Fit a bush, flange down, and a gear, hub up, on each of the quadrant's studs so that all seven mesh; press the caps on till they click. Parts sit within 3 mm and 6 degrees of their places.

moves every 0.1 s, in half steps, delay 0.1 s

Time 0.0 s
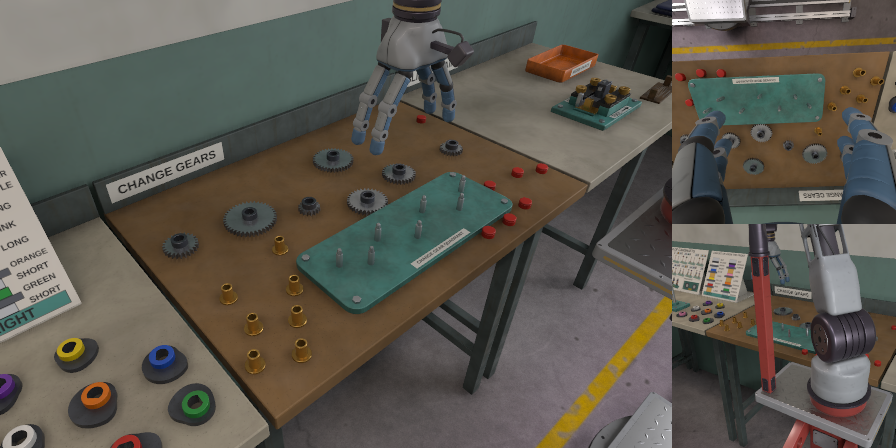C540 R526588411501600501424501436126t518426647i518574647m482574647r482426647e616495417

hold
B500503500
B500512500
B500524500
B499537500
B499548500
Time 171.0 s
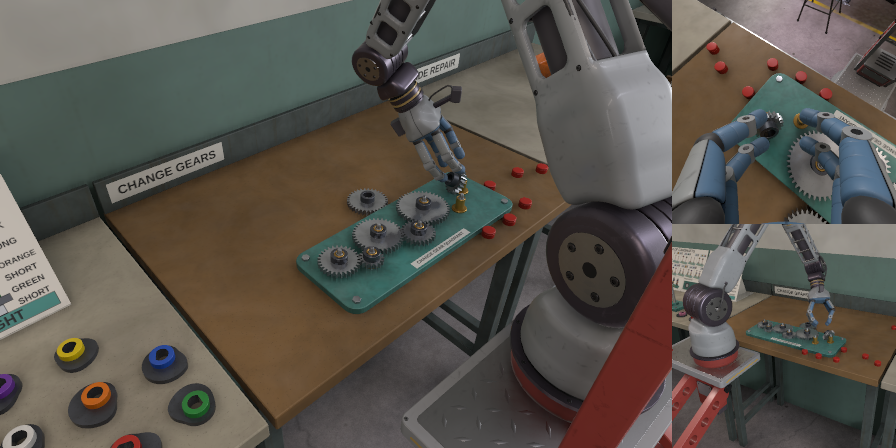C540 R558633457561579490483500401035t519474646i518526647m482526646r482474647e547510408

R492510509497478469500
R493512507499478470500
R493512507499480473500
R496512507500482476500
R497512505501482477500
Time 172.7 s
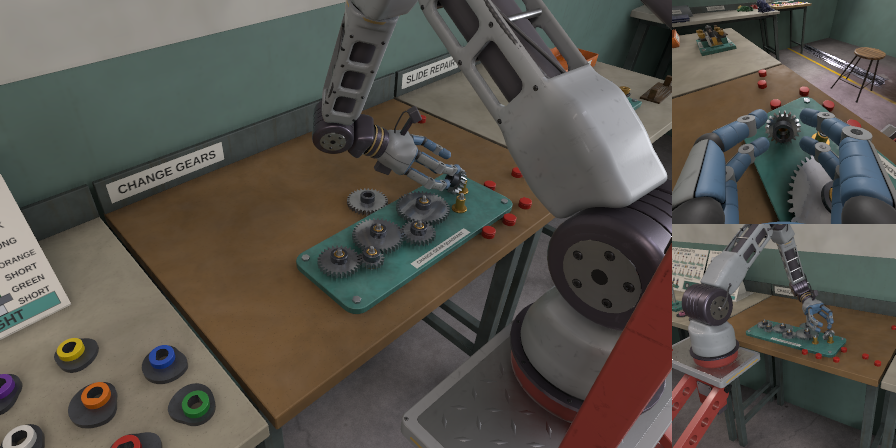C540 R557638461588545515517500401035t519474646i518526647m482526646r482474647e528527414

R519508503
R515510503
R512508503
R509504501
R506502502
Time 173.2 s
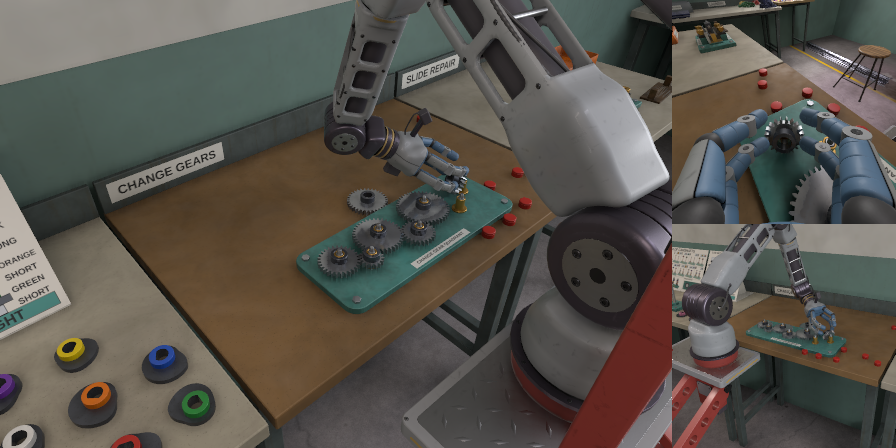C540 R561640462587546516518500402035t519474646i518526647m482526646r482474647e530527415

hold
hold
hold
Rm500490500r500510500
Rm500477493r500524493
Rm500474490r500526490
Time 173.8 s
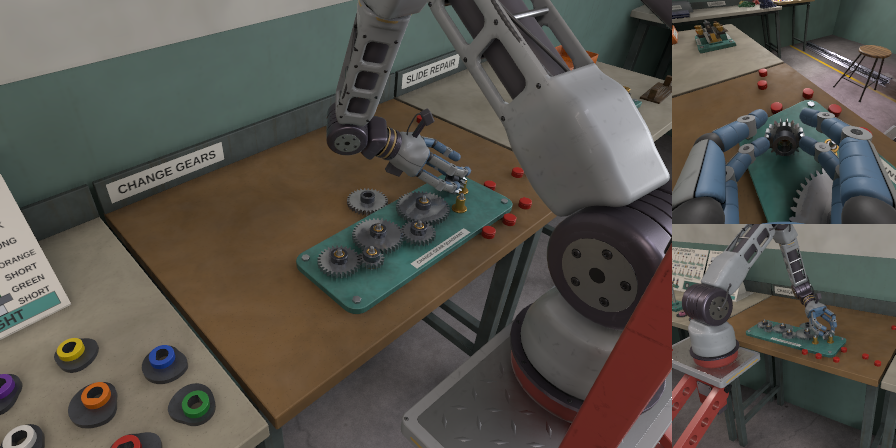C540 R562640462587546516518500402035t519474646i518526647m482524647r482476647e531527415

Rm500475489r500526489
Rm500475489
Rr500525489
hold
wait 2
R498498499
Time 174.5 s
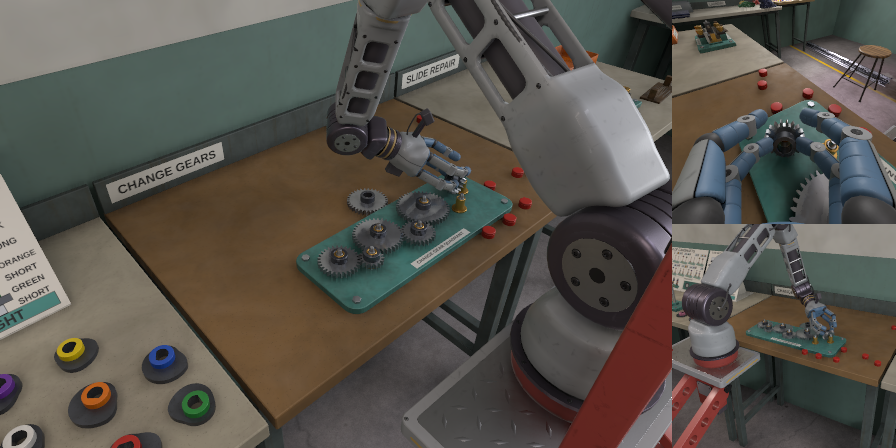C540 R562640462587546516518500402035t519474646i518526647m482520646r482480646e531527415

R496496499
R494492498
R491488499
R494488498
R496490499
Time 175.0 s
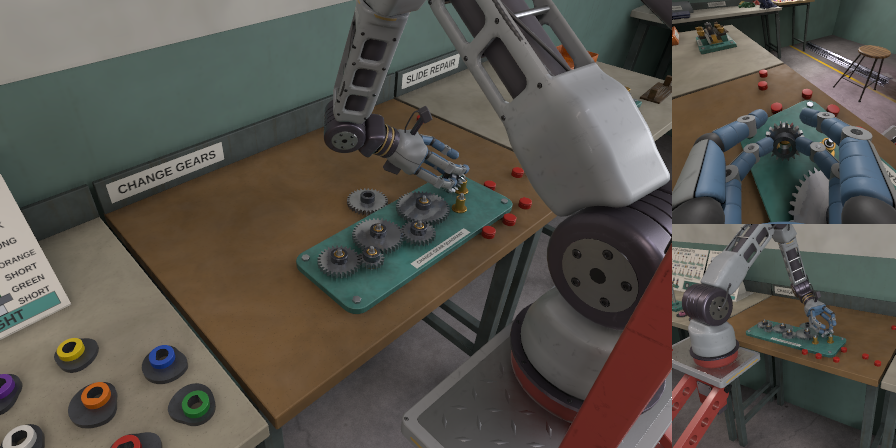C540 R560638462587546516518500402035t519474646i518526647m482520646r482481646e530526414

hold
hold
hold
R499498502498502506500
R495496504498506513500
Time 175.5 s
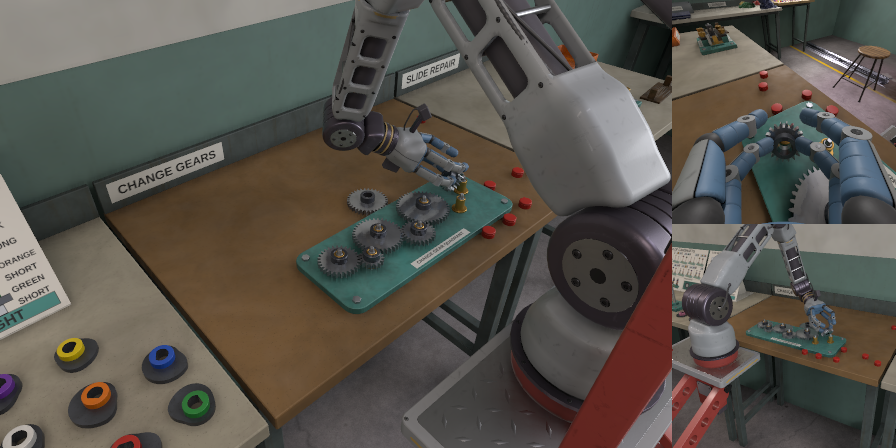C540 R560637462587546516518500402035t519474646i518526647m482520646r482481646e530525414

R497496505498510518500
R498496506498512521500
R498496506498512525500
R498496506498514528500
R501498506497516529500
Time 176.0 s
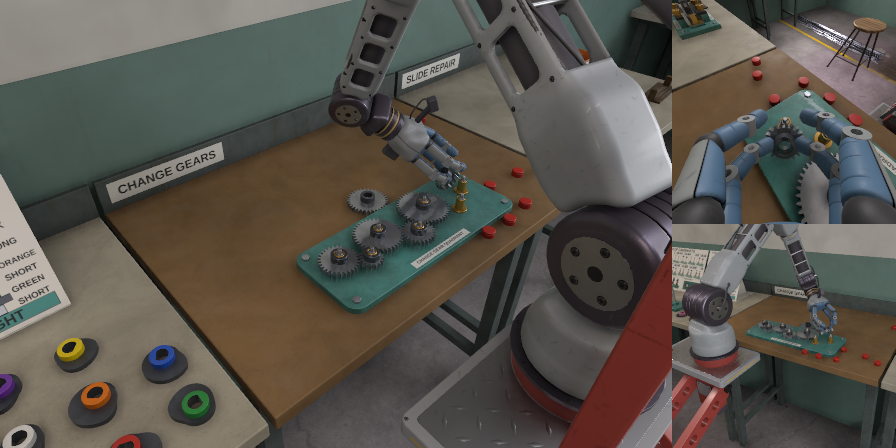C540 R559637463578562507509500400035t519474646i518526647m482520646r482481646e536520413

R501500506499518531500
R502500504499518533500
R502500504501518534500
R503500502503518536500
R503504502504518534500
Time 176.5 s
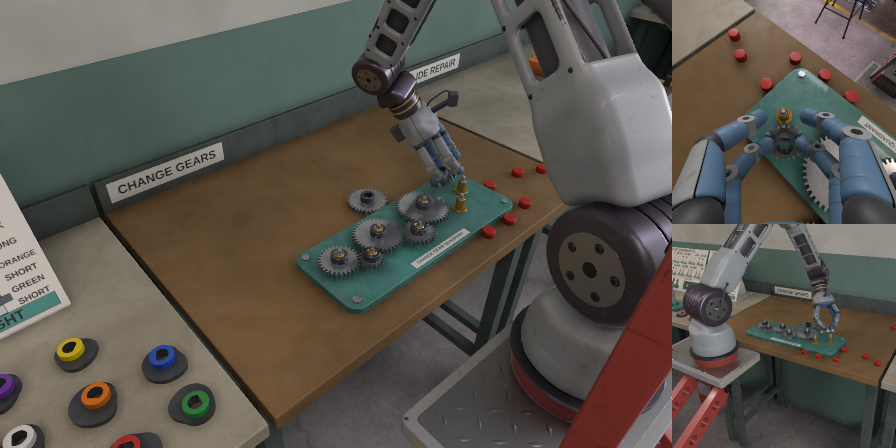C540 R559638464558581495493500400035t519474646i518526647m482520646r482481646e546514412

R504504501505518532500
R503506499505518532500
R504506498508518532500
R503506499507516529500
R504506498506514526500
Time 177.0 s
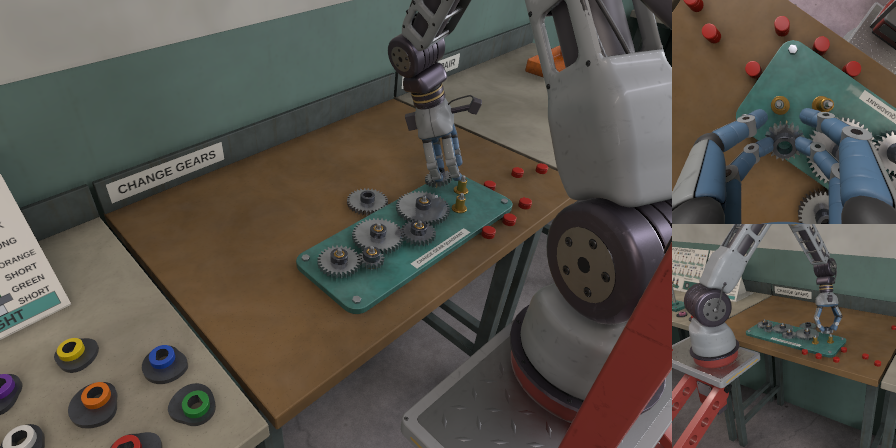C540 R559640463532594493477500403035t519474646i518526647m482520646r482481646e556509410

R503506499506512523500
R504506498507510519500
R501504498504508515500
hold
R500500500501502503500
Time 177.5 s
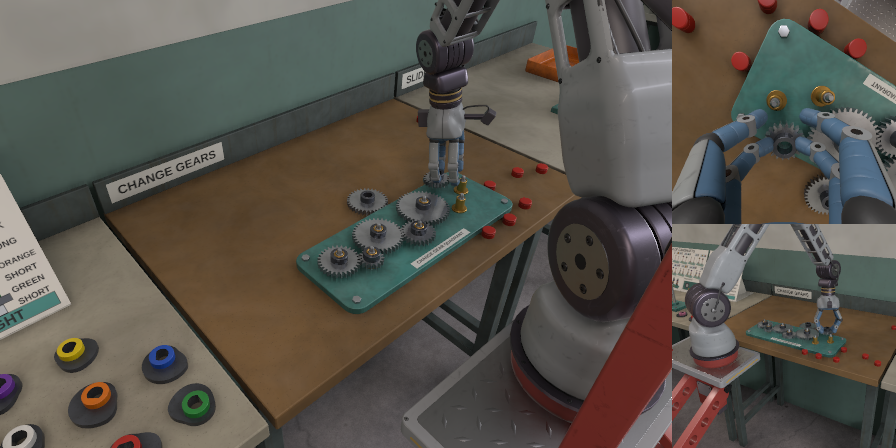C540 R559642463515599495468500405035t519474646i518526647m482520646r482481646e563506408

hold
hold
hold
R502484497501502503500
R503470492504506505500
R512462475506516506500
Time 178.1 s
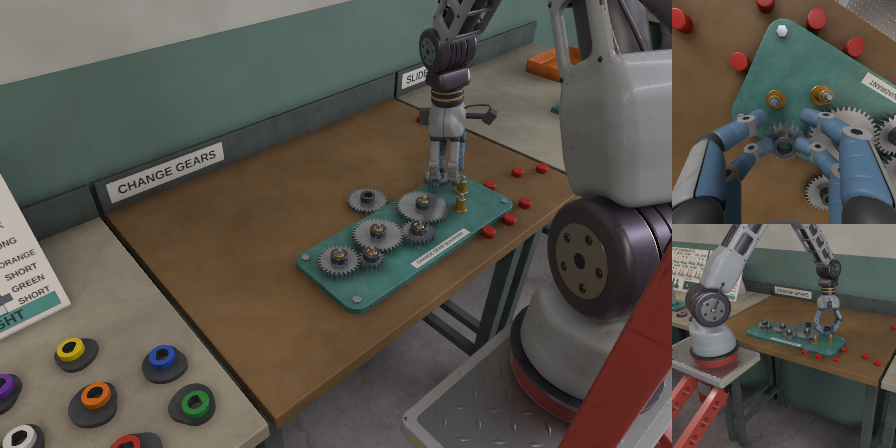C540 R559640463513599495467500406035t519474646i518526647m482520646r482481646e563505407

R519466457506526506500
R525474445504532505500
R526486443504534505500
R528496441504532505500
R525502445504528505500
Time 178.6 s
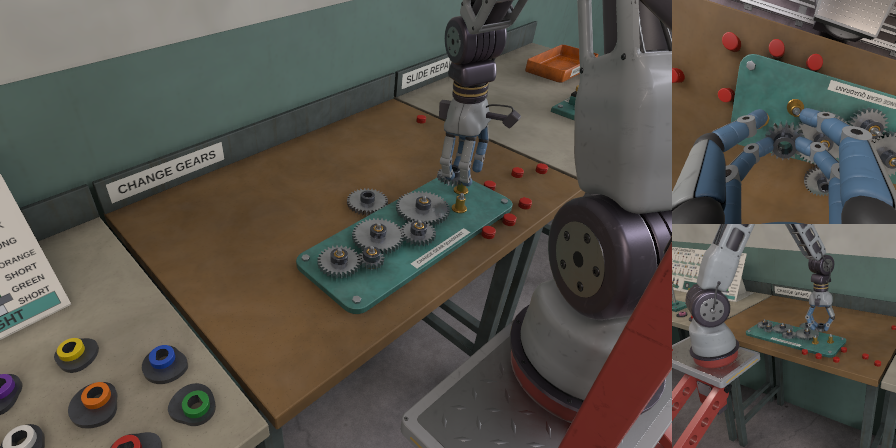C540 R565634451508600497445502417035t519474646i518526647m482520646r482481646e568497396

R518510459503520507500
R512514475503512507500
R507510490
R502504497
hold
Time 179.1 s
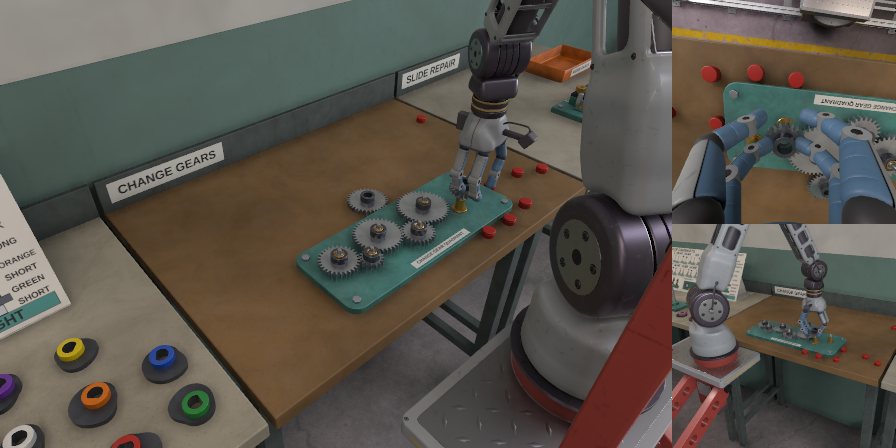C540 R568636443503600499435501424035t519474646i518526647m482520646r482481646e572494392

R500500500
hold
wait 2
R498504499
R498508499
R499512502
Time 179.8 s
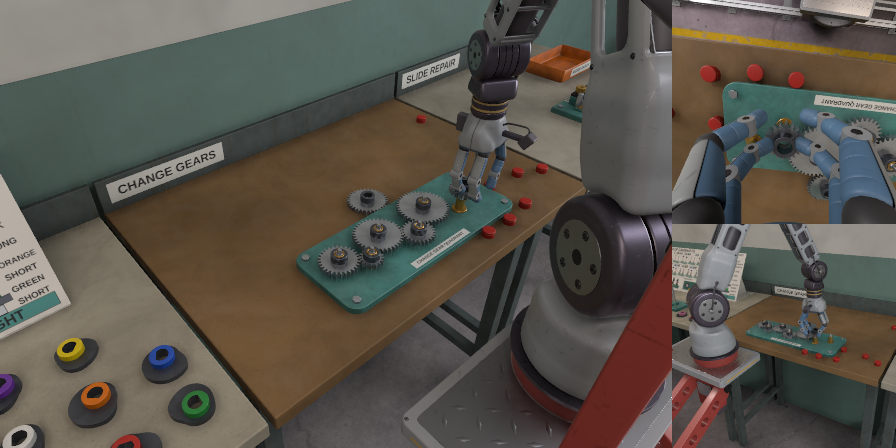C540 R568637443503600499435501424035t519474646i518526647m482520646r482481646e572494392

R499514502
R500514500
R501512498
R500514500
R499518502
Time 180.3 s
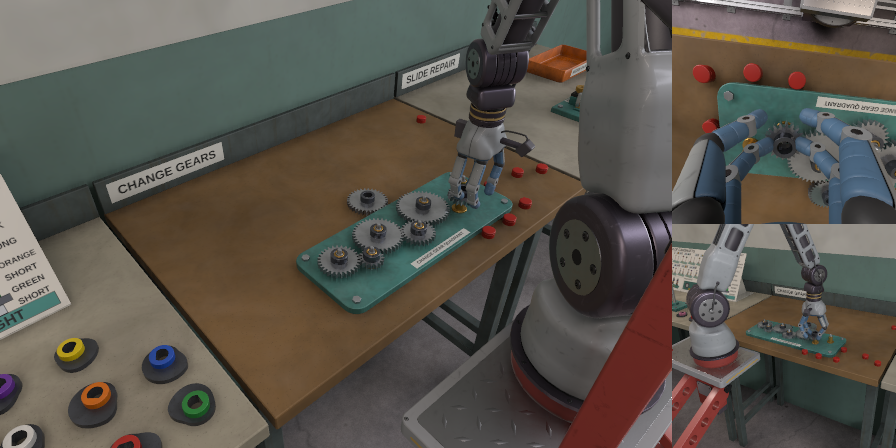C540 R568640443503600499435501424035t519474646i518526647m482520646r482481646e571496395

R500518500
R500514500
R500514500
R500516500
R500514500
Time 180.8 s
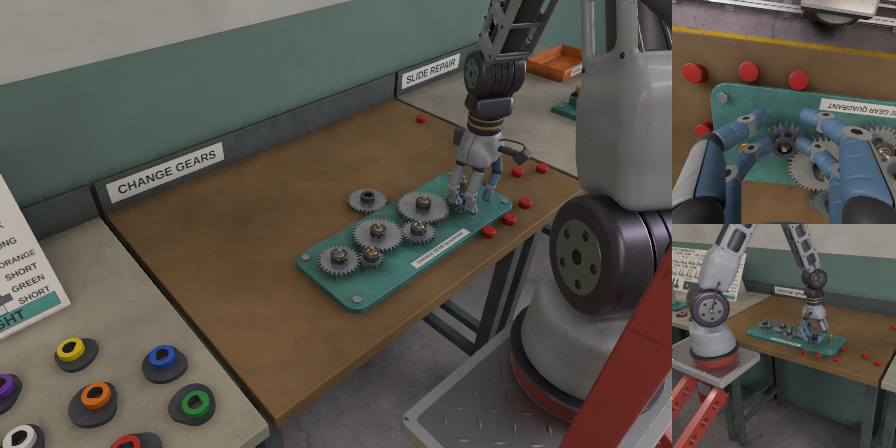C540 R568645443503600499435501424035t519474646i518526647m482520646r482481646e571498399

hold
R500502500
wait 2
Rm500512500r500488500
Rm500517499r500483499
Rm500517499r500483499
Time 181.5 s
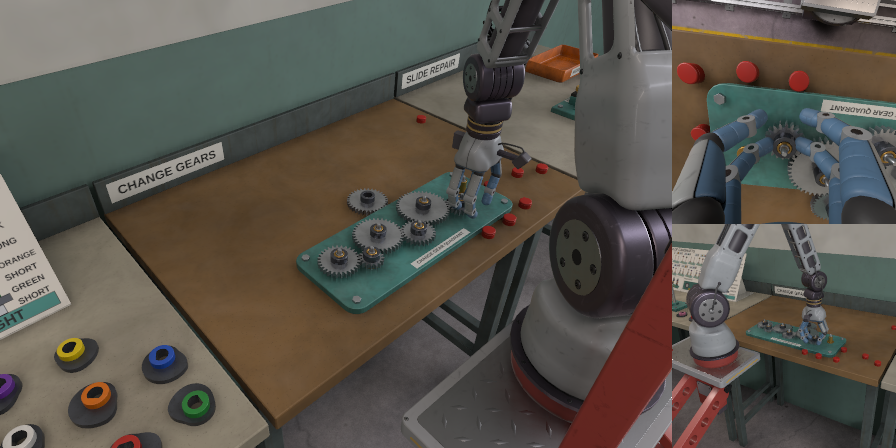C540 R568646443503600499435501424035t519474646i518526647m482521645r482480646e571499400

Rm500508500r500492500
Rm500497501r500503501
Rm500493501r500506501
Rm500494501r500506501
hold
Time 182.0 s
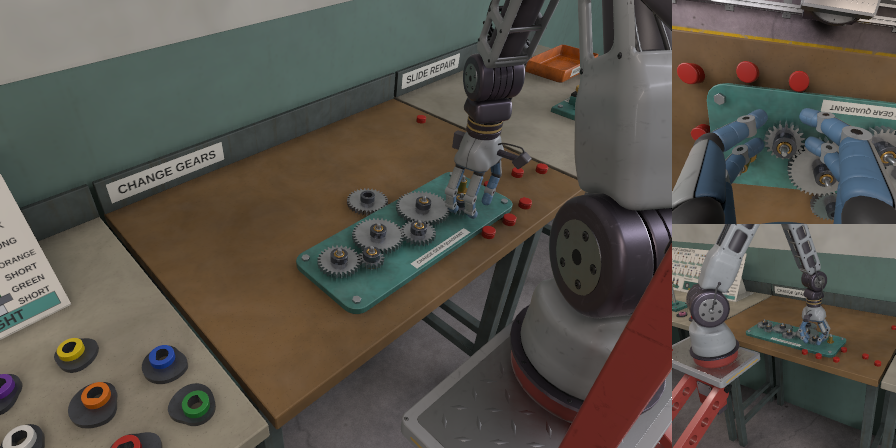C540 R568646443503600499435501424035t519474646i518526647m482532646r482469646e571499400

Rm500498501
hold
hold
R500484500501500503500
R497470501503500507500m500498500r500502500
R486460503
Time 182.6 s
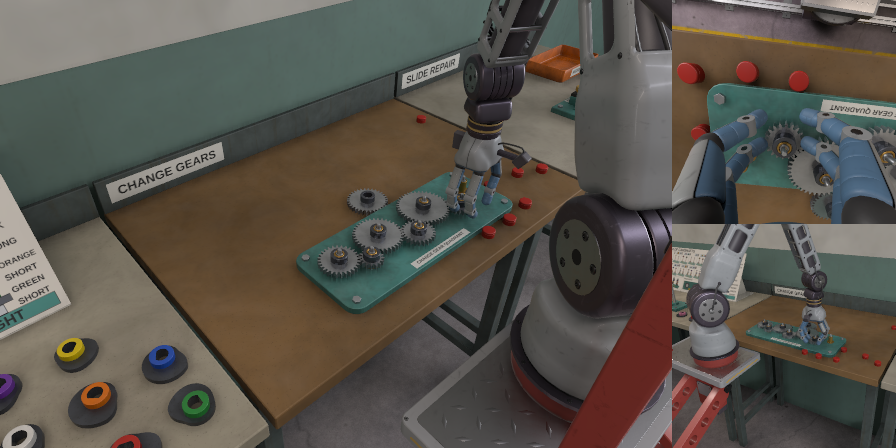C540 R568645443503600499435501424035t519474646i518526647m482528647r482472646e571499399

R467462509501502503500
R439468519
R416476528500502500500
R401486529498504499500
R397494532
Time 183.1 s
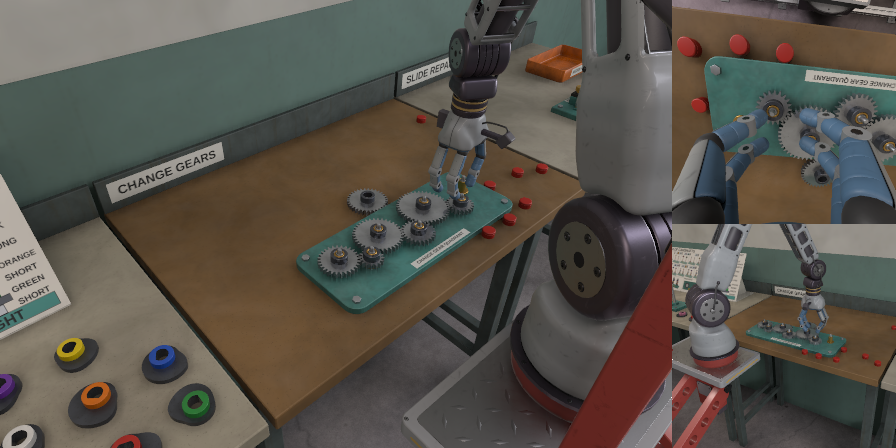C540 R556636447500600500434500425035t519474646i518526647m482526647r482474646e567496394

R394502532499504502500
R395508533501504503500
R397514532
R402522530500502500500
R418530524500502500500
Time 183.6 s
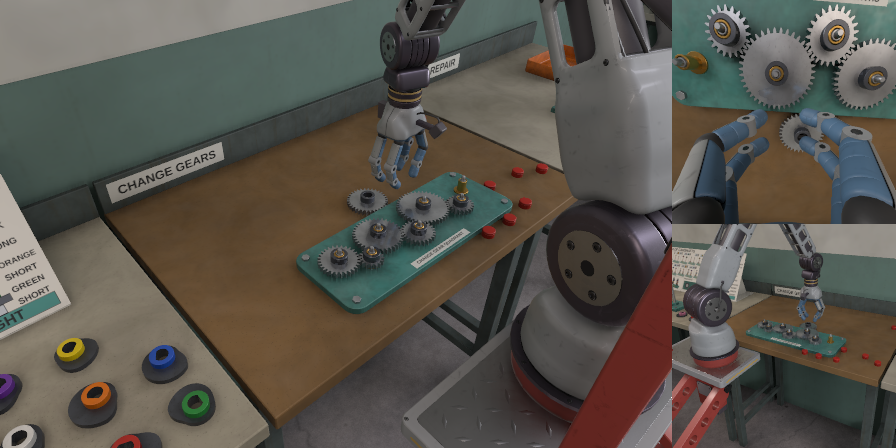C540 R530637455500600500431500427035t519474646i518526647m482526647r482474646e553502399

R436536520
R462534513501502503500
R481530507
R496518502
hold
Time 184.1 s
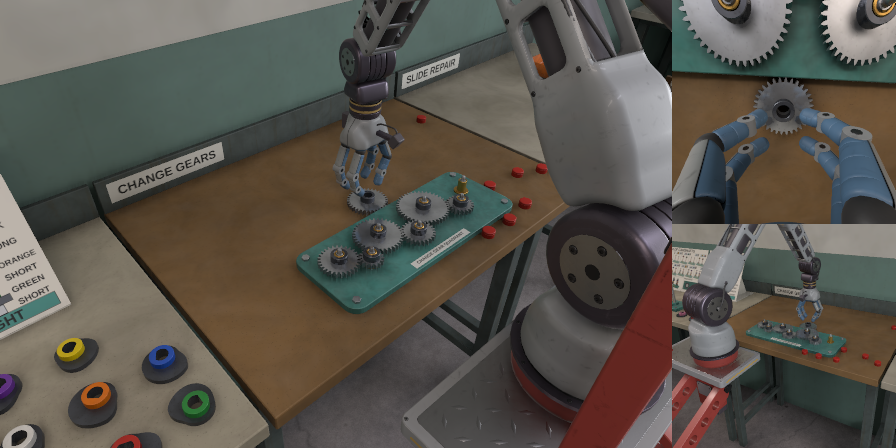C540 R516645459500600500430500429035t519474646i518526647m482526647r482474646e544510406

R502502501
hold
hold
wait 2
R500508500
R500516500
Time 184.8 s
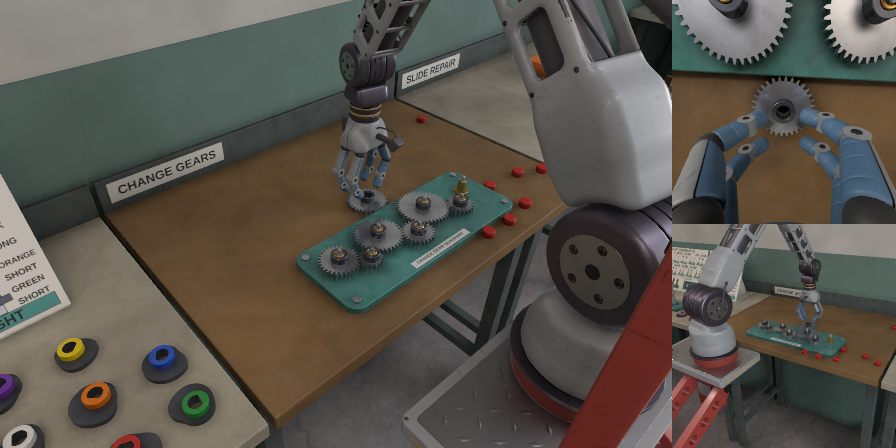C540 R515646460500600500430500429035t519474646i518526647m482526647r482474646e544510406

R500520500
R500518500
R500514500
hold
R500502500
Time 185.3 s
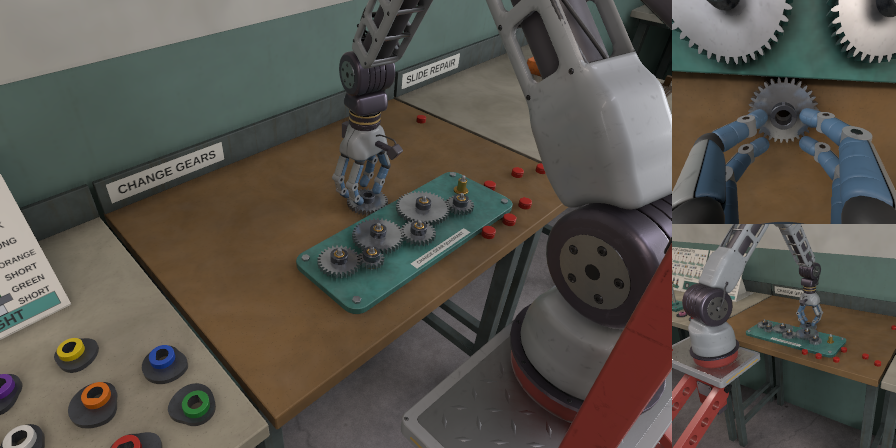C540 R515650460500600500430500429035t519474646i518526647m482526647r482474646e543512408

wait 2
R502502501t500503500i500496500m500496500r500503500
R502504501t500507500i500493500m500493500r500507500
Rt500509500i500490500m500490500r500510500
Rt500505500i500495500m500495500r500505500
Rt500499500i500499500m500499500r500505500
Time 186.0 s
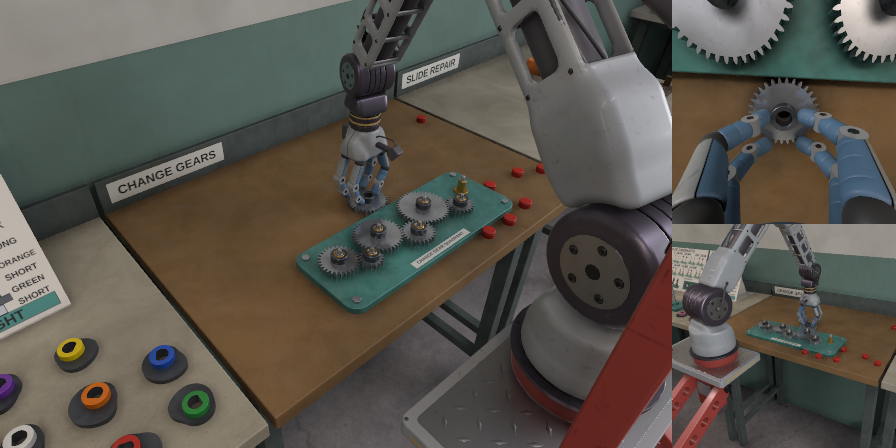C540 R516651460500600500430500429027t519479647i518522647m482521647r482480647e543513409

Rt500507498i500491497m500490497r500507498
R500504500t500518493i500476490m500475489r500521491
Rt500528487i500463481m500462480r500532482
Rt500529485i500460478m500469481r500528482
Rt500529486i500459478m500475485r500524485
